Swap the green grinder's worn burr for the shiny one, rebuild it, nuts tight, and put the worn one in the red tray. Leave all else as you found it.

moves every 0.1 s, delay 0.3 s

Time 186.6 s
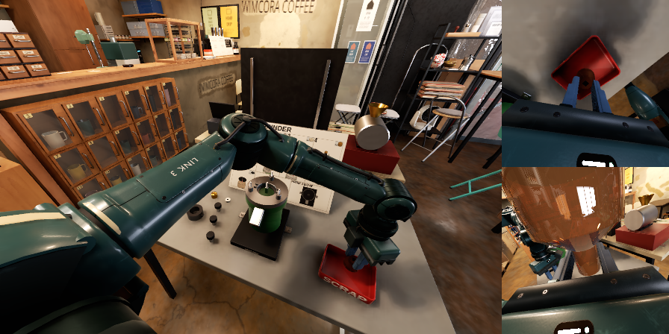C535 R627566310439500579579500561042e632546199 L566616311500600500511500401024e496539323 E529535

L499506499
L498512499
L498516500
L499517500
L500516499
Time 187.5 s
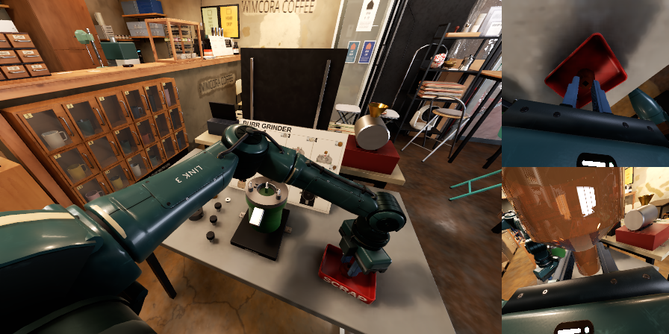C535 R627566310439500579579500561042e632546199 L565625311500600500511500401024e496544323 E529535

L500499500
hold
hold
hold
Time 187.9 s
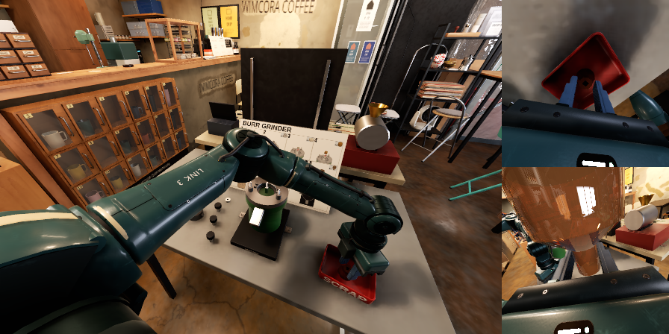C535 R627566310439500579579500561042e632546199 L565626311500600499511499401035e496546323 E529535

R497497495500498500500 L500491500e501491500
R493493488500495500500 L500480501
R489488480500492500500 L500467500
R485486475500489500500 L500456500
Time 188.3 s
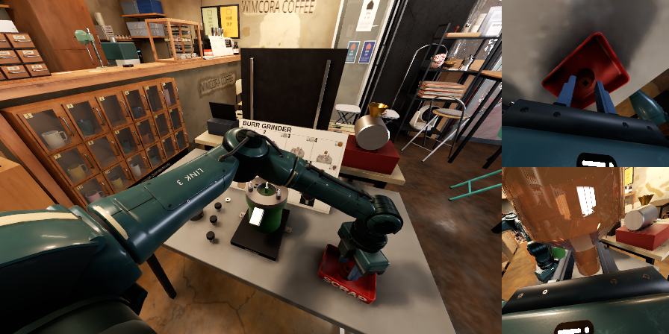C535 R627566309439500579579500561042e631546199 L565626311500600499511499401036e496546323 E529535

R484484474500488500500 L500448501501500500500
R486485475500489500500 L500446501e493469499
R489489481500492500500 L500445501e496468496
R493493488501495500500 L500445500
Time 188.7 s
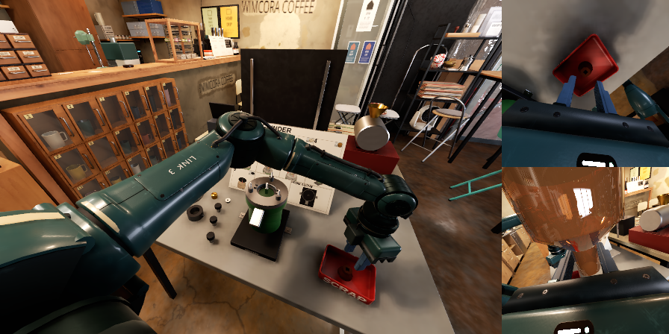C535 R622562300429500570570500571042e631544195 L565610311500600500511499401036e495538324 E529535

R497496494 L499445502
R499498498500499500500 L496446504500500501514
L490450510e489476497
L482456517e479479502
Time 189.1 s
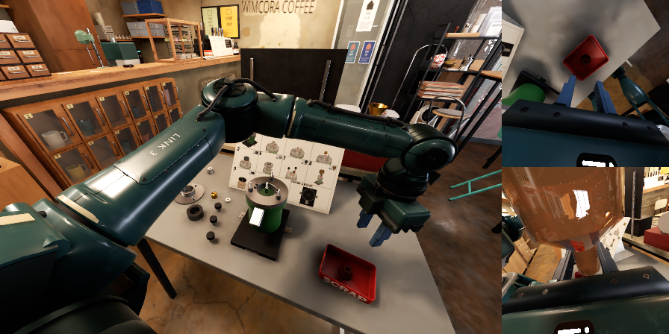C535 R618557293422500562562500578042e631543191 L565585311500600500510500401036e492524323 E529535

L472467526e471486508
L464480533e464493513
L460491536e460498514
L459498537e460502513
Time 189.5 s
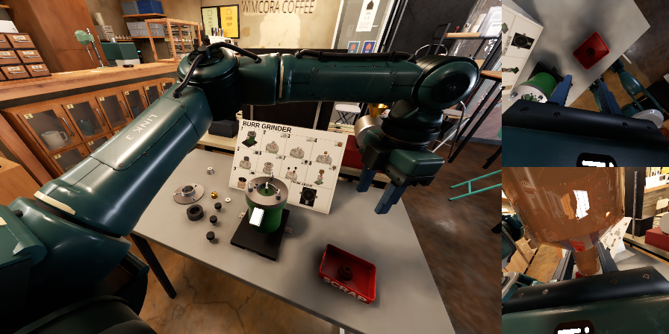C535 R618557293421500562562500579042e630543191 L559564317500600500510500401050e486514323 E529535

L459501537e461505511
L459502537e462506509
L459502537e464507507
L459501537e465506504
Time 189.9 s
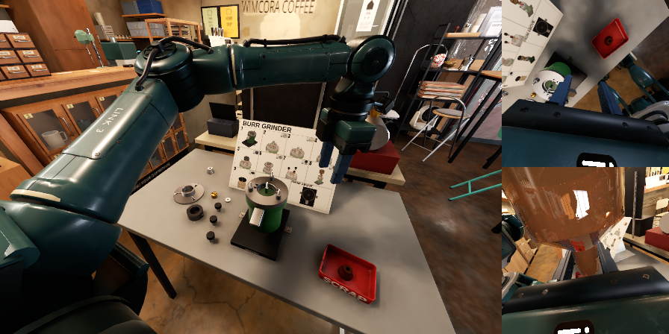C535 R618557293421500562562500579042e630543191 L541560332500600500510500401050e469513328 E529535

L461502535
L466501531
L475501523
L484500515
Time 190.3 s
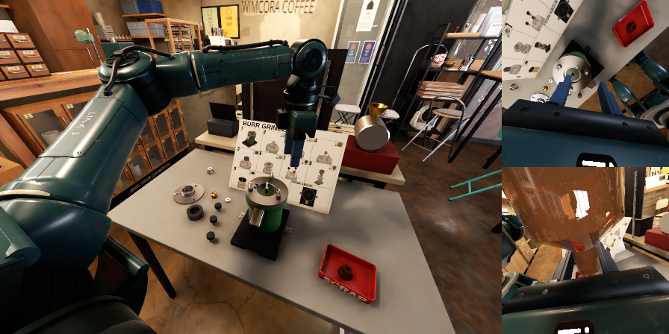C535 R618557293421500562562500579042e631543191 L523561348500600499510499401050e453516331 E529535

R500500500 L492500507
hold
hold
hold
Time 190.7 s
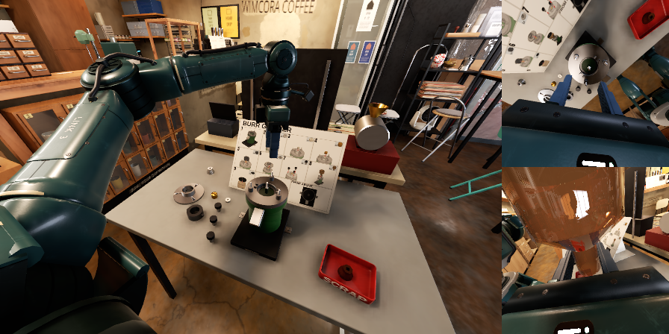C535 R618557293421500562562500579042e631543191 L513561357500600499510499401050e444519331 E529535

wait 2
B500502499
B500506498
B500510496
B499514494
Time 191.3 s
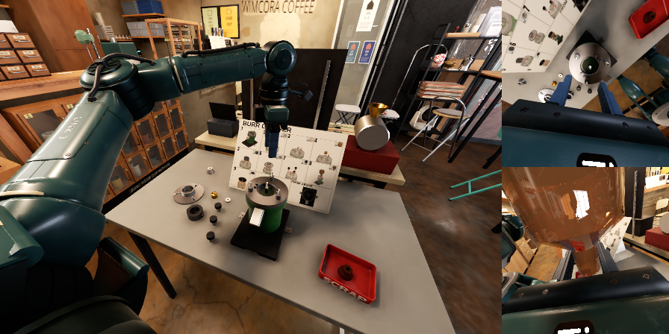C535 R618557293421500562562500579042e630543191 L513561357500600499510499401050e444519331 E529535

B499517493
B499521491
B499524490
B499527489
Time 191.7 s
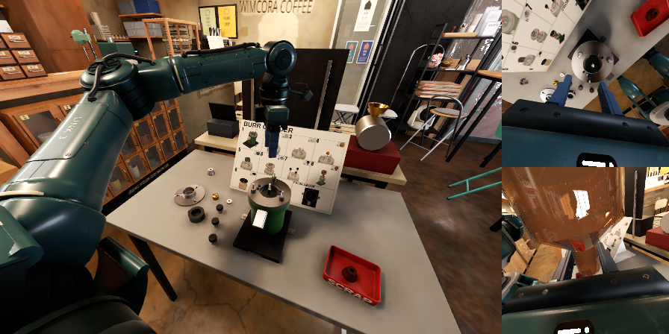C535 R618557293421500562562500579042e631543191 L513561357500600499510499401050e444519331 E529535

B499530488
B499532486
B499534486
B499535485
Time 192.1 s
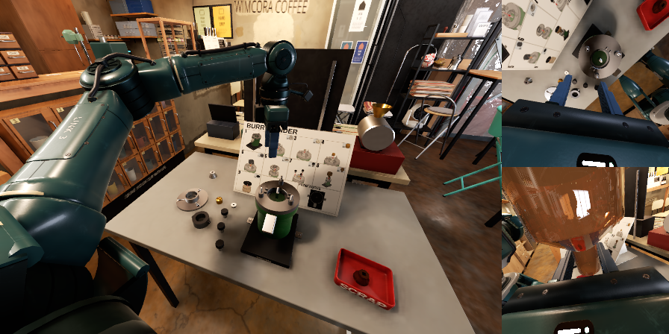C535 R618557293421500562562500579042e632543191 L513561357500600499510499401050e445519331 E529535

B499537485
B499538484
B499538484
B499537484
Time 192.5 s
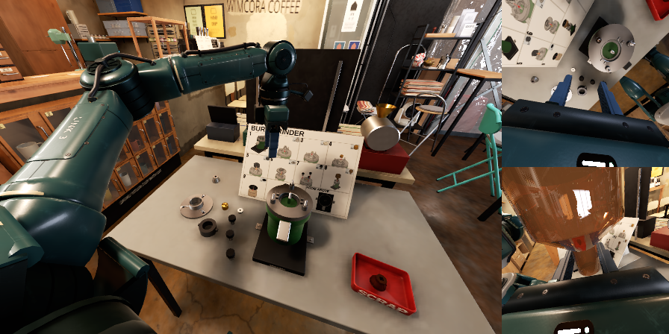C535 R618557293421500562562500579042e633543191 L513561357500600499510499401050e445519330 E529535

B499536485
B499536485
B499535486
B499533487
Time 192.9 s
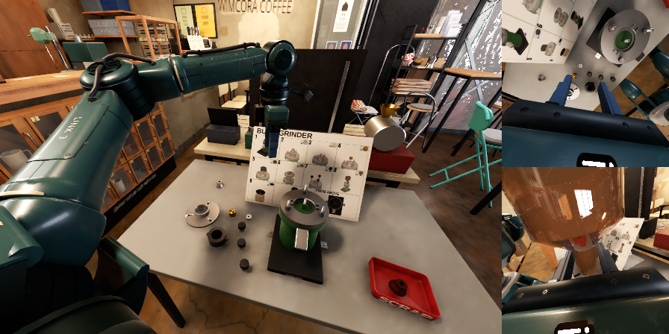C535 R618557293421500562562500579042e632543191 L513561357500600499510499401050e445519330 E529535

B499530487
B499528488
B499525489
B499522491
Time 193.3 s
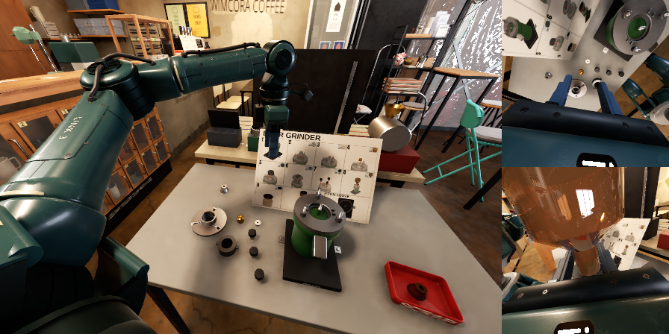C535 R618557293421500562562500579042e631543191 L513561357500600499510499401050e444519331 E529535

B500519492
B500515494
B500511496
B499507497
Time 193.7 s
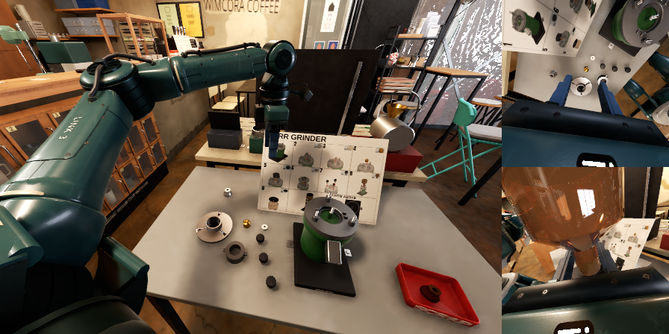C535 R618557293421500562562500579042e632543190 L513561357500600499510499401050e444519331 E529535

hold
hold
hold
hold
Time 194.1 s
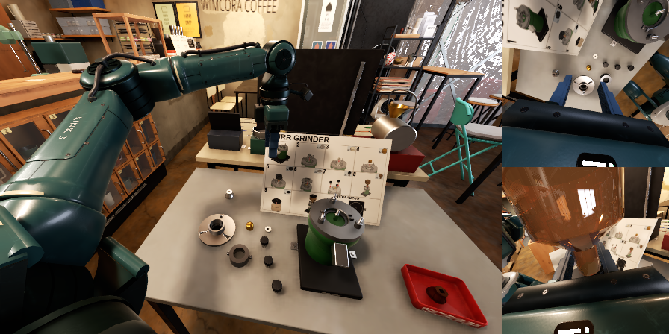C535 R618557293421500562562500579042e631543191 L513561357500600499510499401050e444519331 E529535

hold
L497495502500496500500
L494493505501491500500
L487507510501483500500
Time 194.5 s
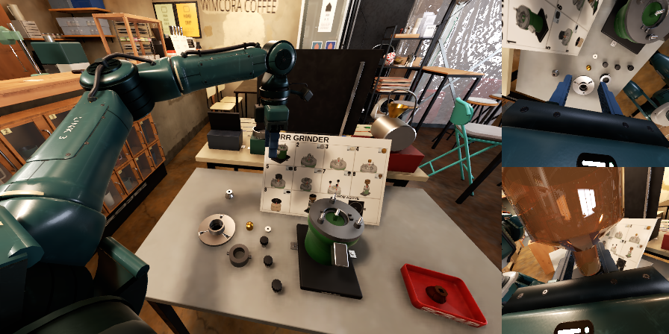C535 R618557293421500562562500579042e631543191 L513561357500600499510499401050e444519331 E529535

L480525514500475500500
L476538518500469500500
L474542519500466500500e480515500
L473543520500464500500e481514499
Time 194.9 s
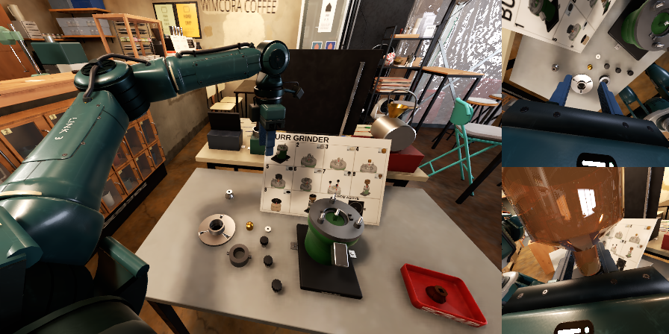C535 R618557293421500562562500579042e630543191 L509563360500600500529500404050e442519331 E529535

L472543520500464500500
L472544520500464500500
L473543520501463500500
L473543520501463500500
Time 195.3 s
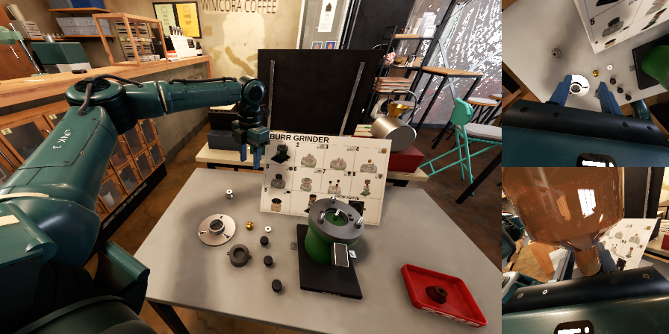C535 R618557293421500562562500579042e630543191 L497582369500600500574500433050e433526332 E529535

L473543520501464500500e494514500
L475541519500467500500
L478537516500472499500
L485531510501480500500
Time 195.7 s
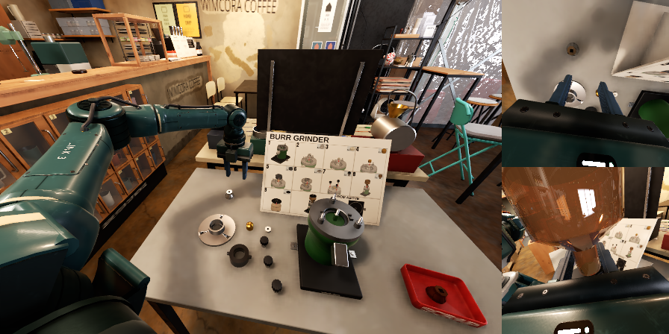C535 R618557293421500562562500579042e630543191 L485601378500600500598500483050e428534331 E529535

L492525506501489500500
L497520503500495500500
L498516501
L500509500
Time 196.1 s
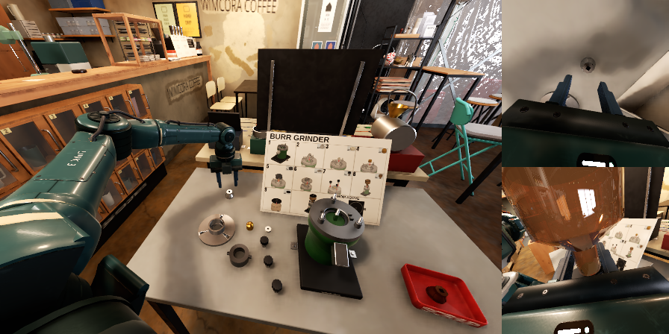C535 R618557293421500562562500579042e631543191 L477616384500600500598500520050e427540332 E529535

hold
hold
hold
hold
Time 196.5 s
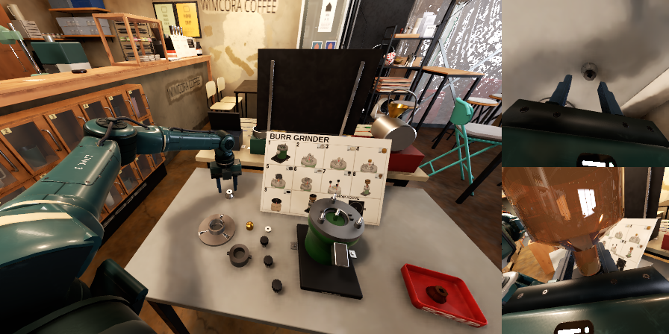C535 R618557293421500562562500579042e630543191 L476622384500600500597500523050e428544332 E529535

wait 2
L502504504500500500486
L503509508
L503513506
L501513502
L500508500
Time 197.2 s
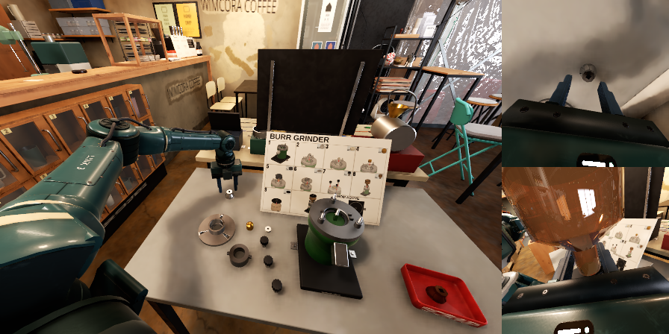C535 R618557293421500562562500579042e631543191 L477623386500600500597500523045e429544332 E529535

L500502500500500499479
hold
hold
hold
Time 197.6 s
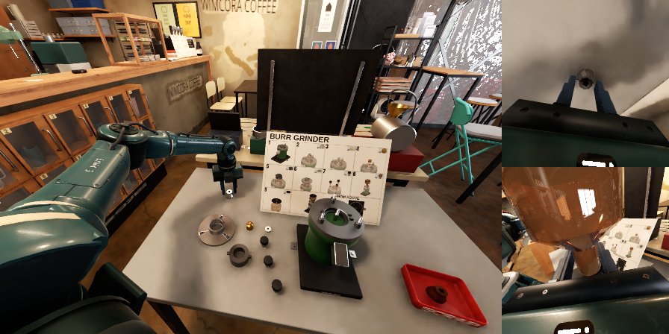C535 R618557293421500562562500579042e631543191 L477627387500600500597500523031e432547333 E529535

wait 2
L500492500e498492499
L500482500
L502473500501501500500
L504469497500503501500
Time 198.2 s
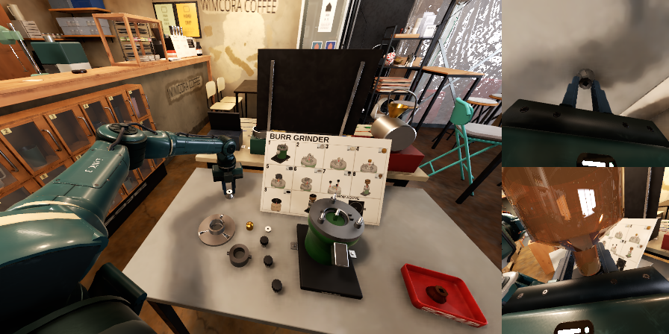C535 R618557293421500562562500579042e630543191 L477627387501600500597499523024e431547333 E529535

L512468491500508501500
L521468484500513500500
L529468478500518500500
L534468475500520500500e509483501
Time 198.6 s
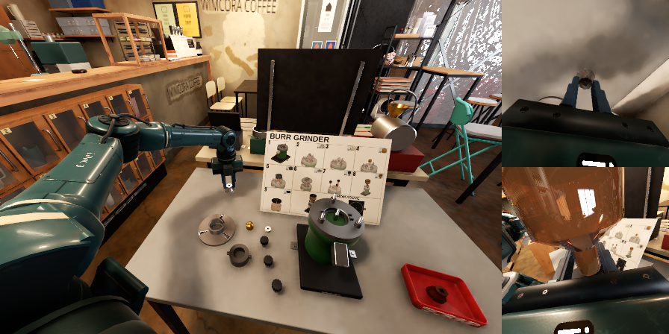C535 R618556293421500562562500579042e631543191 L478617386500600500598500521024e430541333 E529535

L535468474500521500500e513482502
L535467473499522500500e513484501
L535467473499522499500e516487502
L535468474500522500500e518486501
